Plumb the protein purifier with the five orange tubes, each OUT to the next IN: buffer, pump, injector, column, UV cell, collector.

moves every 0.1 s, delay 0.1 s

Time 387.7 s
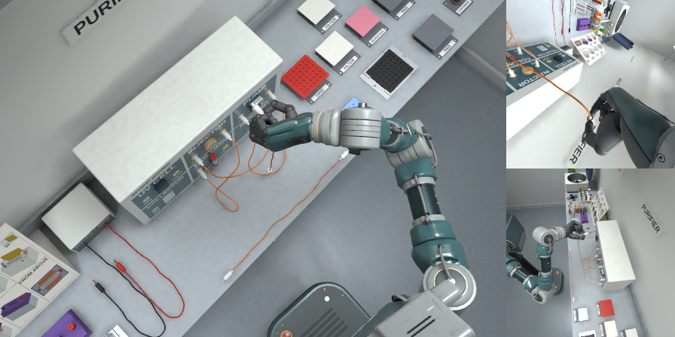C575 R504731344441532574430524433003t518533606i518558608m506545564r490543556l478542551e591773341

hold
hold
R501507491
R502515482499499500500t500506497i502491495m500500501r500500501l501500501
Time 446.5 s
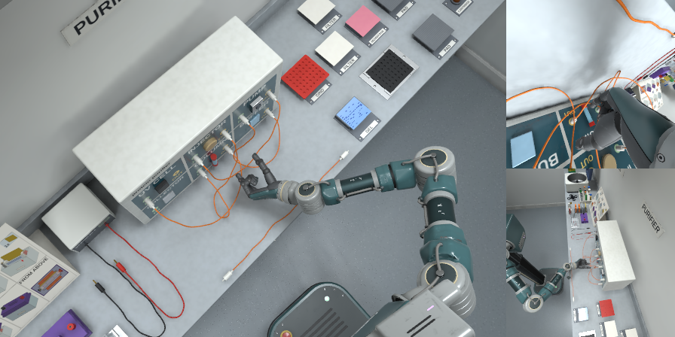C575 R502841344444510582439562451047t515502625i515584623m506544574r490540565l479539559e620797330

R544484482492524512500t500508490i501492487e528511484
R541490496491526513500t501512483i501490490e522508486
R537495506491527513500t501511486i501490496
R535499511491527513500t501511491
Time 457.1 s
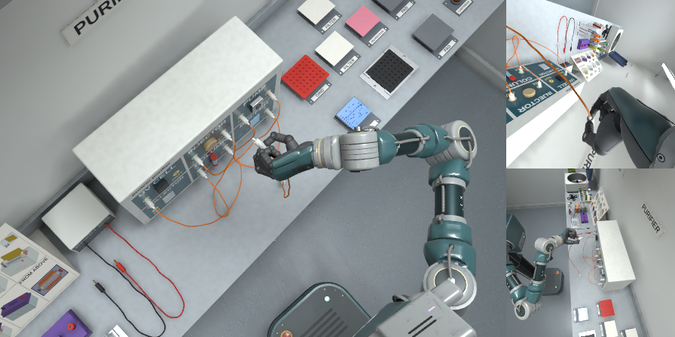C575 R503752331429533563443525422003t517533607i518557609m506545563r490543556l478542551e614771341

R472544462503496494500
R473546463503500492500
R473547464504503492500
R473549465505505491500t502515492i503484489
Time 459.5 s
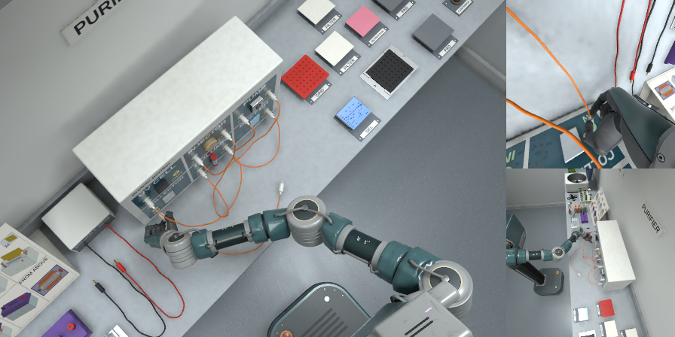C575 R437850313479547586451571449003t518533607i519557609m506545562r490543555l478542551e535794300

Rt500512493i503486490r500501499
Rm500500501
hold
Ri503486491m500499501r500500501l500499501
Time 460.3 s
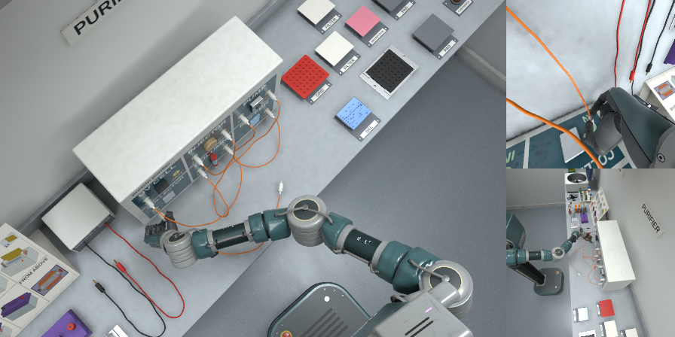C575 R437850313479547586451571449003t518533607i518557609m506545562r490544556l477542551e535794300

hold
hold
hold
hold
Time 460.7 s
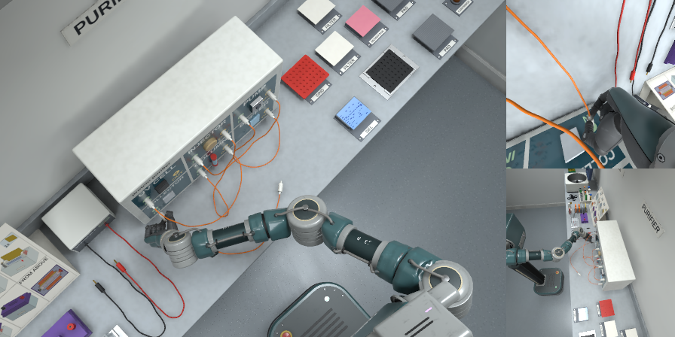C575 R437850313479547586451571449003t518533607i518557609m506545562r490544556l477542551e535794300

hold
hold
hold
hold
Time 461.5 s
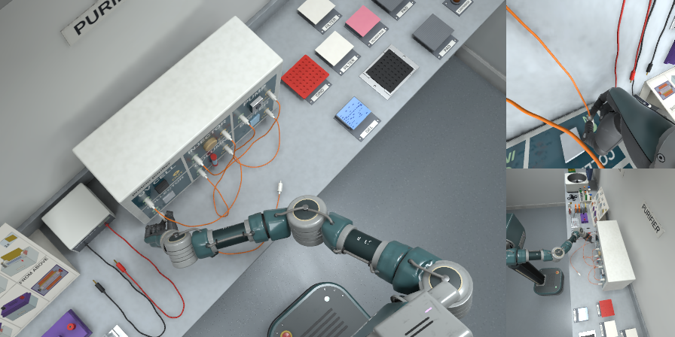C575 R437850313479547586451571449003t518533607i518557609m506545562r490544556l477542551e535794300

hold
hold
hold
hold
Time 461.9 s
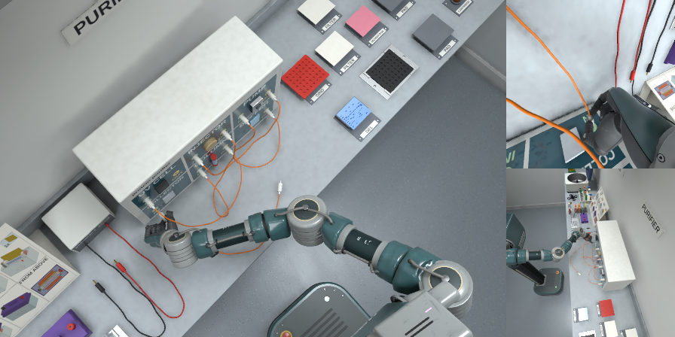C575 R437850313479547586451571449003t518533607i518557609m506545562r490544556l477542551e535794300

hold
hold
hold
hold
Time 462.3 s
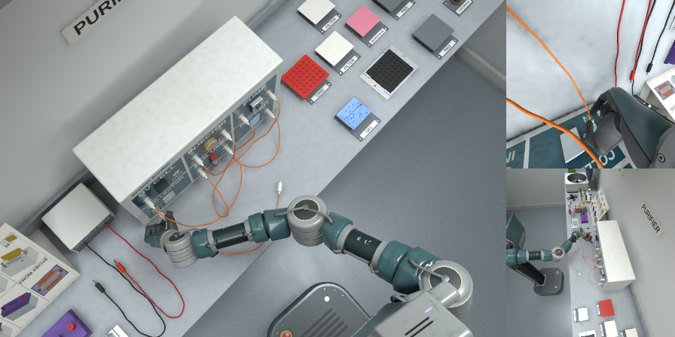C575 R437850313479547586451571449003t518533607i518557609m506545562r490544556l477542551e535794300

hold
hold
hold
hold
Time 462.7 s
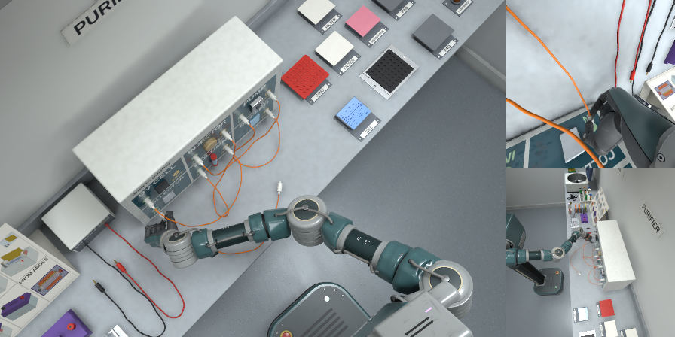C575 R437850313479547586451571449003t518533607i518557609m506545562r490544556l477542551e535794300

hold
hold
hold
hold
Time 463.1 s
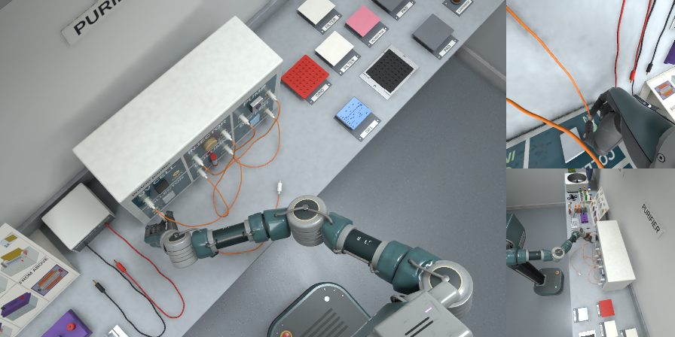C575 R437850313479547586451571449003t518533607i518557609m506545562r490544556l477542551e535794300

hold
hold
hold
hold
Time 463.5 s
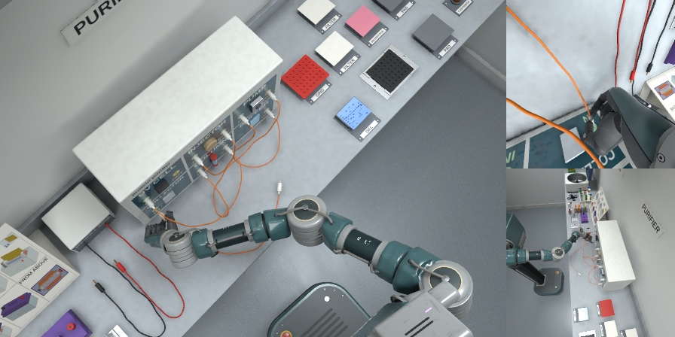C575 R437850313479547586451571449003t518533607i518557609m506545562r490544556l477542551e535794300

hold
Rt499512494i503486490l501500500
hold
hold
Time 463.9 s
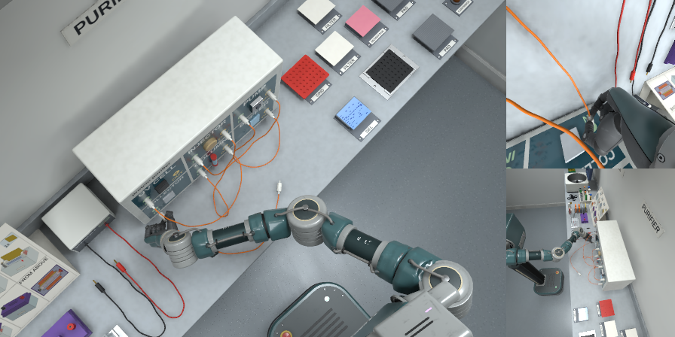C575 R437850313479547586451571449003t517533607i519557609m506545562r490544556l478542551e535794300

hold
hold
R499499501498501498500
R497499502497501497500
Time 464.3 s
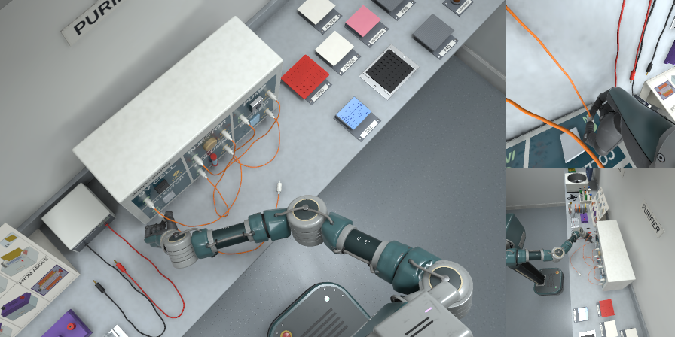C575 R437850313480548585451571449003t516533607i519557609m506545562r490544556l478542551e535794300

R496500502497501497500
R496500501498501498500e491491494
R497499501e493491496
R498498502e494494497
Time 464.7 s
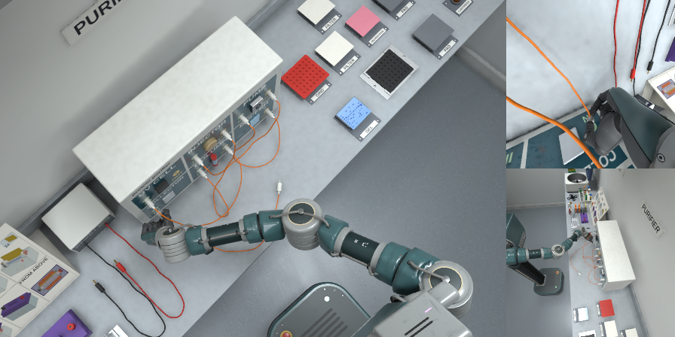C575 R435850314482551584453571447003t516533607i519557609m506545562r490544556l478542551e532791298

R499500502e497496498
R499500502t502513494i503485489
Rt502516492i503483487
Rt503519490i504481485
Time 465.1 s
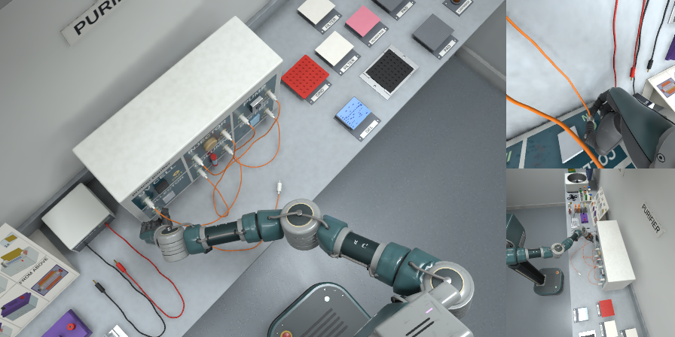C575 R435850314482551584453570447003t516533607i518557608m506545562r490544556l478542551e531790297

R500499501t503522487i505479483
Rt503524485i505477481
Rt504526483i506475479
hold
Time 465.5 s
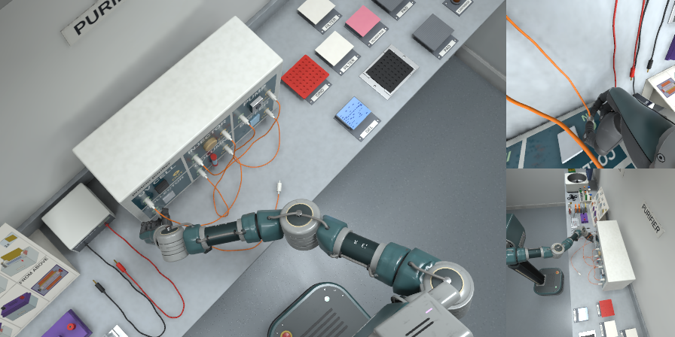C575 R435850314482551584453570447003t517533607i519557608m506545562r490544556l478542551e531789297

hold
R497499505
R494499508
R495499508
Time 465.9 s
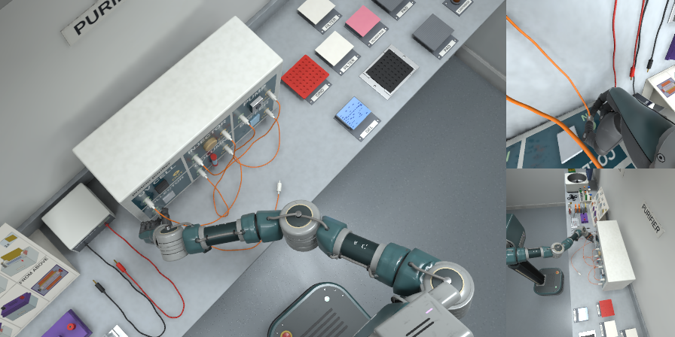C575 R434850315482552584453570447003t519533607i519557608m506545562r490544556l478542551e530789296

hold
hold
hold
R501500504
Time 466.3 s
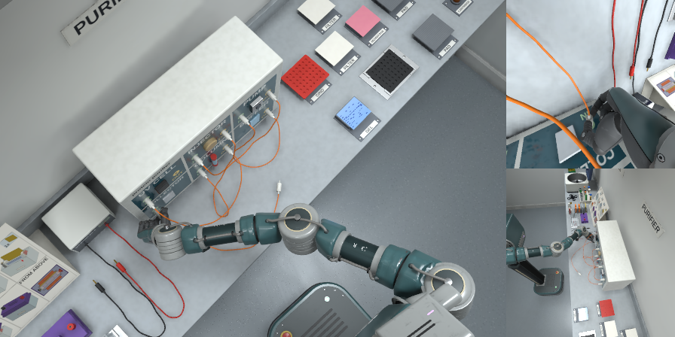C575 R433850315482552584453570447003t520533607i519557608m506545562r490544556l478542551e529789295

R503500502
hold
hold
R502500502
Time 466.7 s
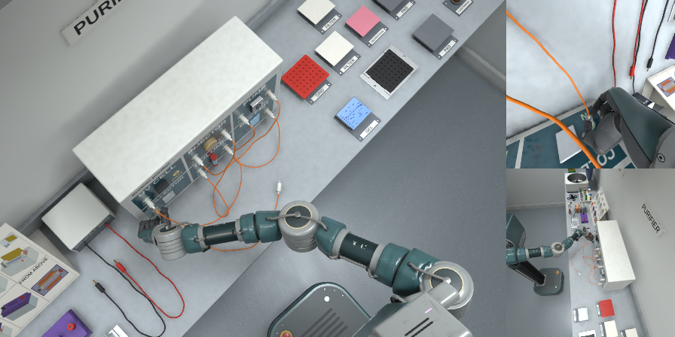C575 R433850315482552584453570447003t520533607i519557608m506545562r490544556l478542551e530789296

hold
hold
hold
Rt500526482i506476480
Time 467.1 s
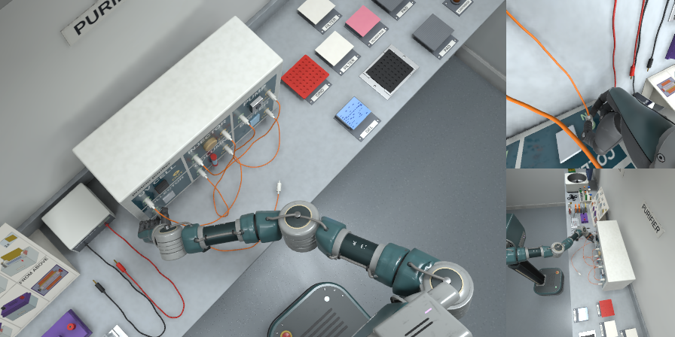C575 R433850315482551584453570447003t520533607i519557608m506545562r490544556l478542551e530789296

hold
hold
R502499501t499514492i503486491
Rt500499500i500499500
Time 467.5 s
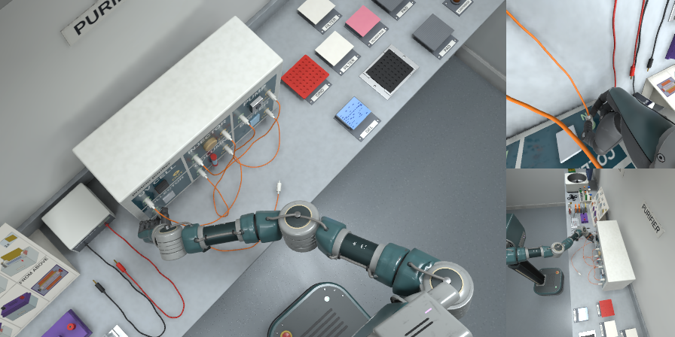C575 R433850315482551584453570447003t520533607i519557608m506545562r490544556l478542551e530789296

Ri500501500
R502499500t500498500i500502500
R503500498t500497500i500502500
R505500497501499501500t500497500i499502500
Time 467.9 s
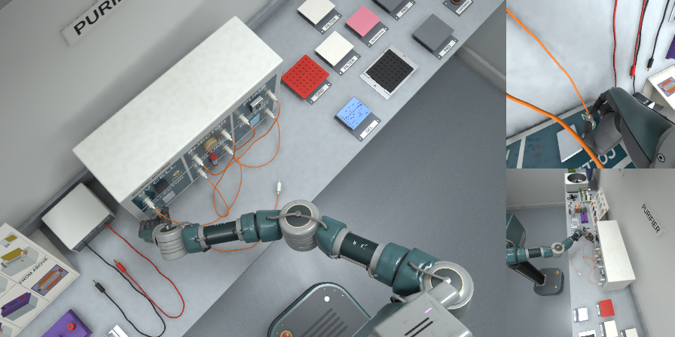C575 R434850315482551584453570447006t520531607i518559608m506545562r490544556l478542551e531789297

R508500494504495503500t499496500i499506500m500499504r500498503l500499503
R511499492508491506500t498499500m500498507r500499503
R513500491511487510500t498500499m500499509r500499505l501498506
R513500491514484512500r500499503l501499503
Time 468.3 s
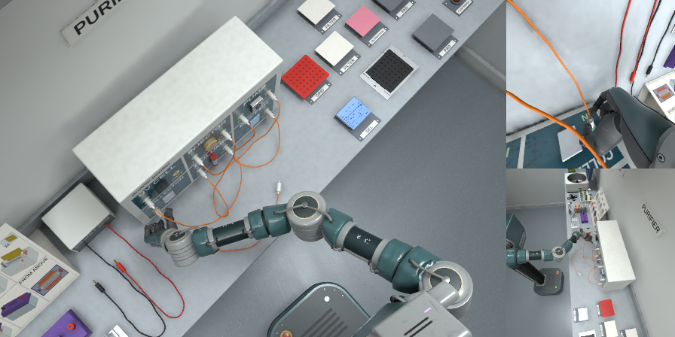C575 R437850313471543586453572449011t519528607i518564608m506543567r490542558l478541553e535792303

R512501491514483512500m500500505r500497504l500500503
R511500491514484511500r500499504l500500502
R509501493513486510500r500499505
R507501494510488508500r500500502l501500502
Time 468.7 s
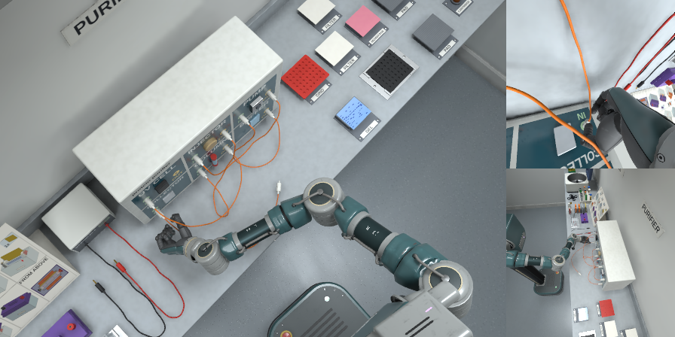C575 R441849309444515581452574453011t518529606i517565608m506543574r490540564l478540558e548797313

R504500496506493505500r500500502
Rl501500501
Rl500499501
hold
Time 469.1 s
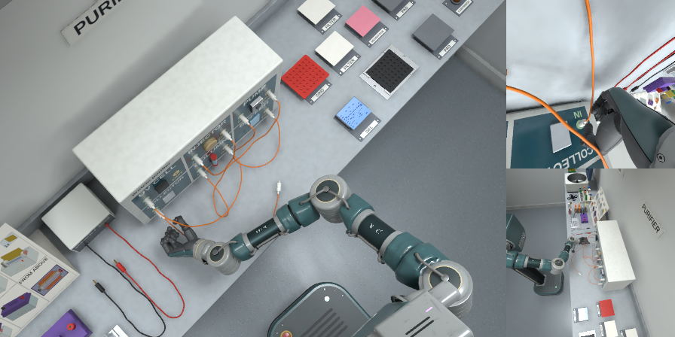C575 R442849309438508578451574454011t518529606i517565608m506543574r490540566l479540559e551799315

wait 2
Rt498504504i502497501m499499502
Rm499501504
Rt498504504i501497501m499501504
Rt499503503i501497501m500501504
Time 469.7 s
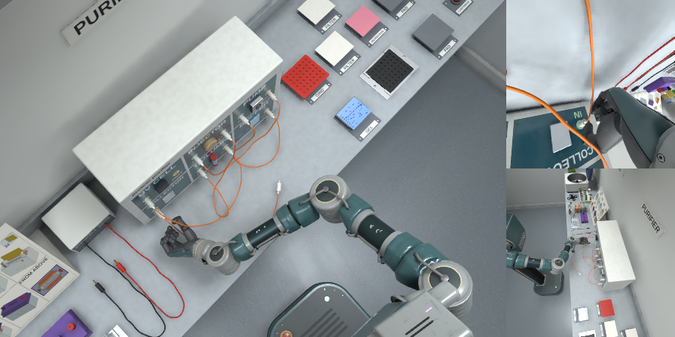C575 R442849309438508578451574454006t516532610i519562609m506543577r490540566l478539560e551799315

Rt499502503i501497501m500501504
Rt498501503i501497501m500502504
Rt498499503i501497501m500502504
Rt498499503i501497500m500502504
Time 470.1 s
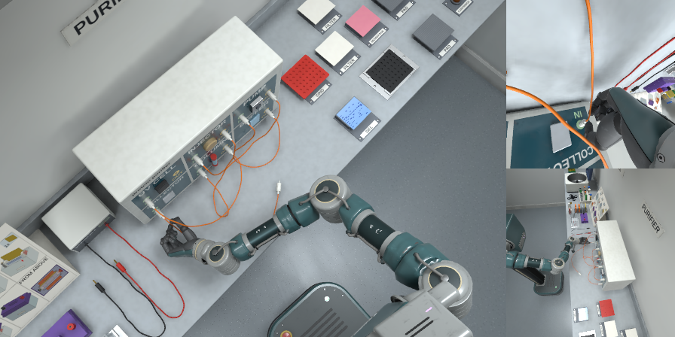C575 R442849309438508578451574454003t514534614i520559610m506545581r490540566l478539560e551799315

Rt498498503i500497501m500502504
Rt498498503i500497501m500502504
Rm500501503
Rt499499502i500499501m500500503
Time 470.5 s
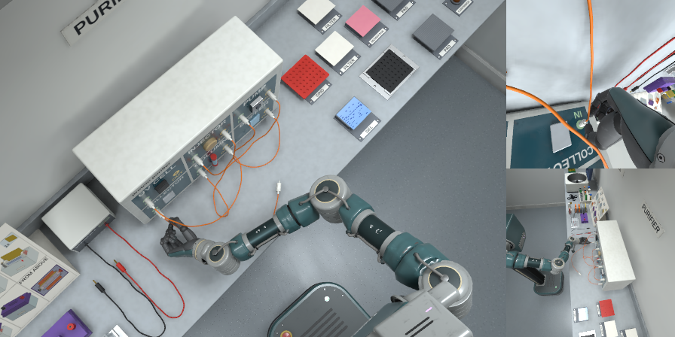C575 R442849309438508578451574454005t512531618i521555612m506547587r490540566l478539560e551799315

Rt499499502i500500502
Rt499499502i500501502m500500502
Rt499498502i500501502m500500502
R500500500i500502502m500500502
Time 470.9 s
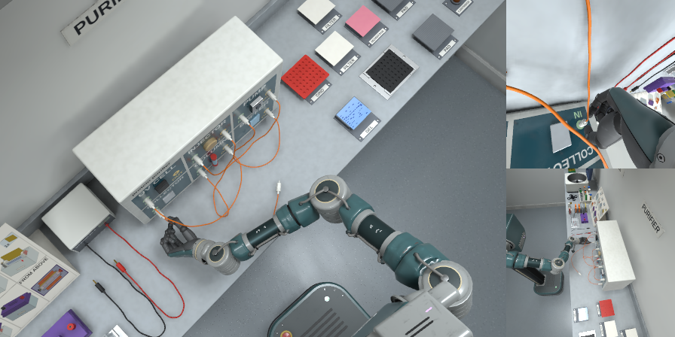C575 R442849309438508578451574454007t511529620i521556614m506547590r490540566l478539560e551799315

Rt499498501m500500502
R500500500t499497502i500502502m500500502
Rt499496502m500500502
R499500500t499496502m500500502
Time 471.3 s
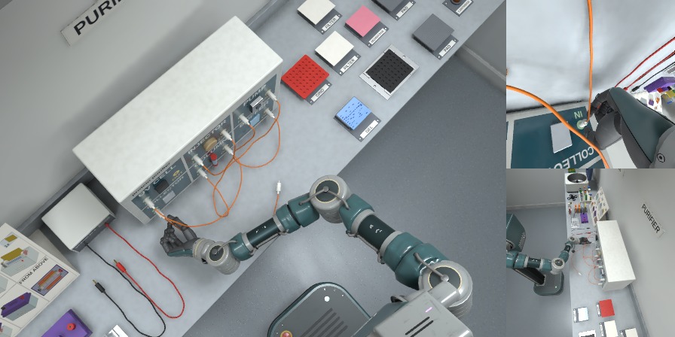C575 R442849309438508578451574454012t509526623i521558616m506547592r490540566l478539560e551799315

Ri500502501m500500502
Ri500502502m500500502
R500500499m500500502
Rm500500502
R500500500i500501501m500500502
Ri500502501m500500502
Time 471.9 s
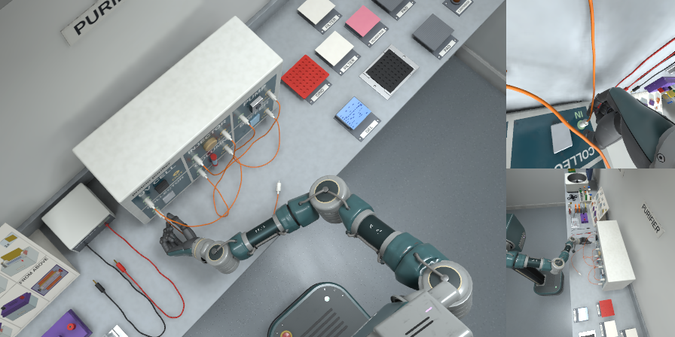C575 R441849309438508578451574454015t509523624i521560619m506547596r490540566l478539560e551799315

R500500500i500502501m500500502
Ri500501501m500500502
R500500500i500501501m500500502
Ri500501501m500500502
Ri500501501m500500502
R500500500i500501501m500500502
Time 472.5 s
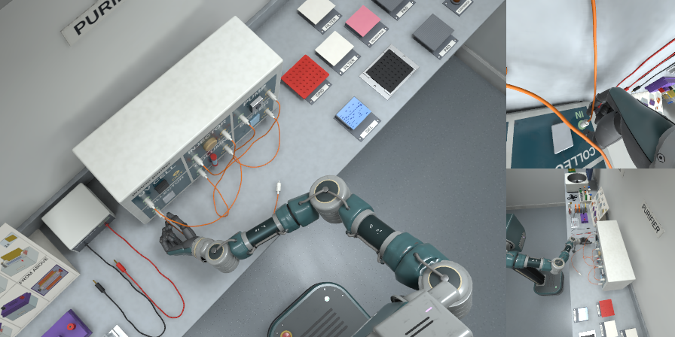C575 R441849310438508578451574454017t509523624i521563621m505547600r490540566l478539560e551799315

Ri500501501m500500502
Ri500502501m500500502
Ri500502501m500501502
Ri500502501m500501502
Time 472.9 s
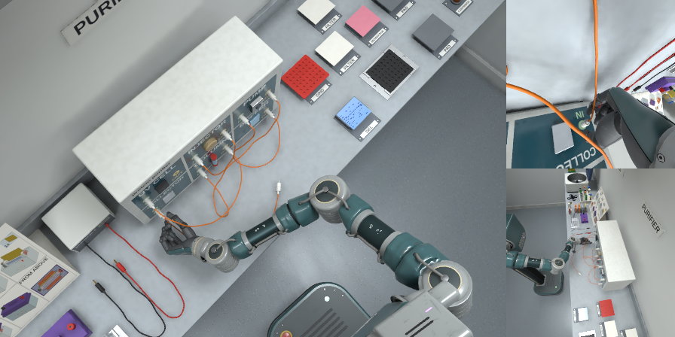C575 R441849310438508578451574454018t509523624i521565622m505547603r490540566l478539560e551799315

Rm500501502
Ri500501501m500500502
Ri500501501m500500502
Ri500501501m500500502
Ri500502501m500501502
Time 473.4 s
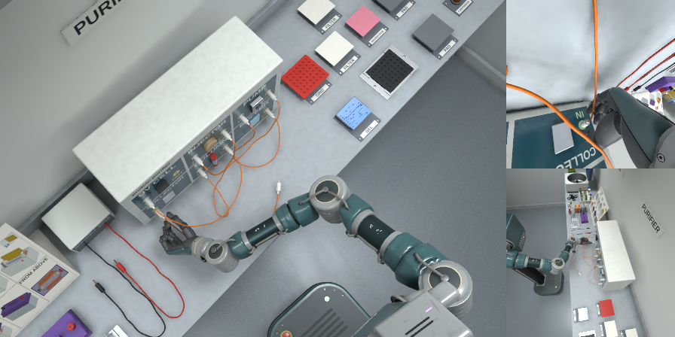C575 R441849310438508578451574454019t509523624i521567624m505548606r490540566l478539560e551799315

Ri500502501m500501502
Rt500502500i500499501m500498501
Rt499504501i501497500m500496500
Ri501497500m500496500
Rt500505501i501497500m500497500
Rt501507500i500497500m500498501
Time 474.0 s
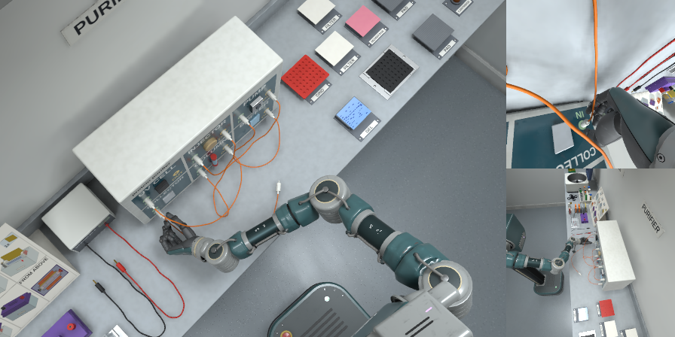C575 R441849310438508578451574454014t508527625i522566625m505545608r490540566l478539560e551799315

Rt502509500i500497500m500499501
Rt502509499i500497500m500500502
Rt502507499i500497500m500501502
Ri500497500m500501502
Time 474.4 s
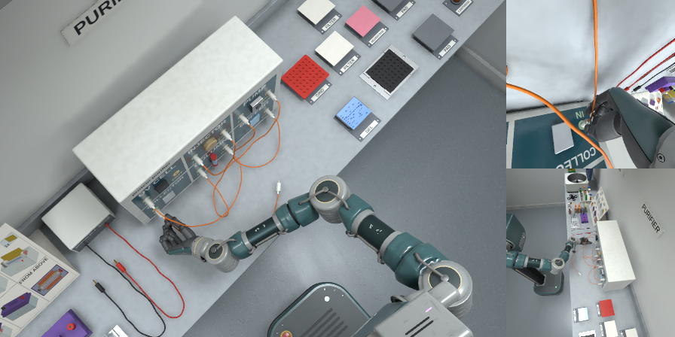C575 R441849310438508578451574454003t510535625i522562625m505544610r490540566l478539560e551799315

Rt501505499i500497500m500500502
Ri500497500
Ri499497500m500500502
Ri499497500
Ri500497500m500500502
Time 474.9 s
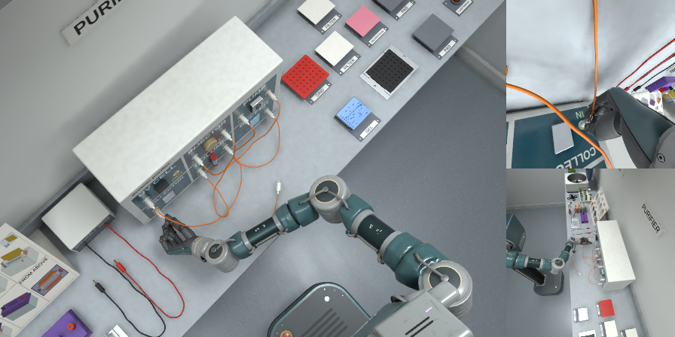C575 R441849310438508578451574454001t510536625i521557625m505546613r490540566l478539560e551799315

Ri500497500
R499499499i500497500m500500502
Ri500497500
Ri500499500m500500502
R500500499m500500502
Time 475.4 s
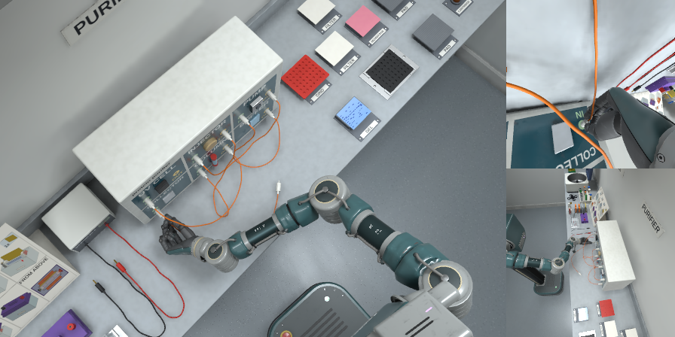C575 R441849310438508578451574454000t510536625i521554625m505547615r490540566l478539560e551799314

Rm500501502
R500500499m500501502
hold
R500499500m499501502
hold
Rm500501502
R500500499m500501502
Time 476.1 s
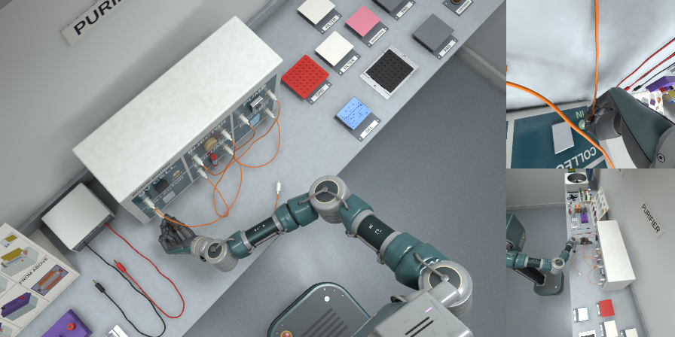C575 R440849311438508578451574454000t511539624i521554625m504550620r490540566l478539560e551798315

hold
Rm500501502
Rm500501502
Rm500502502
hold
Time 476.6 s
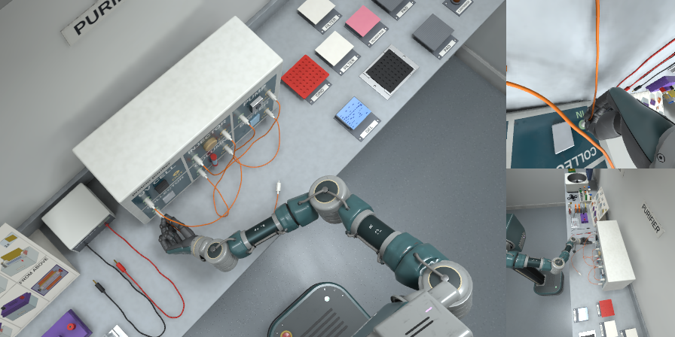C575 R440849311438508578451574454000t511539624i521554625m504551623r490540566l478539560e550799314

hold
R499499499
R498499500
R497499502
R497499503i500501501
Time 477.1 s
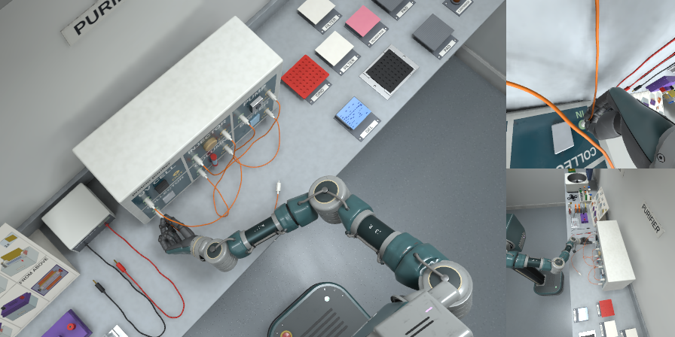C575 R440849311438508578451574454000t511539624i521554625m504552623r490540566l478539560e550798314

R496499504
R496499505m499502502
R497499505t501501500m499504504
Rt502502500m499506505
